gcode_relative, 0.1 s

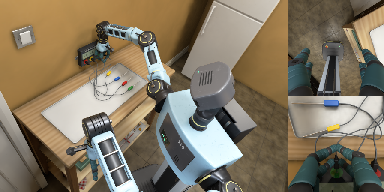R 178 -752 104, -1 2 -100, 89 46 0, 0, tips 19 -3 130, 19 5 133, -19 12 130, -19 -10 130. L 407 -60 231, 0 0 -100, 0 -100 0, 112, tips 19 66 131, 19 -66 131, -19 -66 131, -19 66 131. Base. Camera 496 238 948, -40 -55 -74, -90 40 19

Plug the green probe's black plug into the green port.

T1 G91 G1 X1.7 Y-2.5 Z0.3
T2 G91 G1 X-0.2 Y0.4 Z0.1
